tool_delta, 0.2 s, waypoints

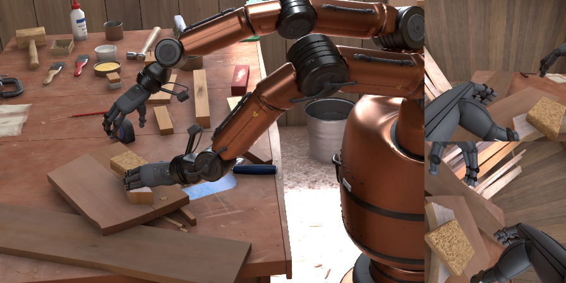R -256 790 1532, -26 95 19, -76 -8 -64, 76, tips 13 -5 104, 18 84 106, 4 84 106, -11 84 102. L -201 832 1378, -35 59 73, 93 10 35, 69, tips 13 2 104, 18 -80 105, 3 -80 105, -10 -81 102. Camera 985, -3 48 88, 100 6 0

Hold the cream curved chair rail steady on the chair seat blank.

done
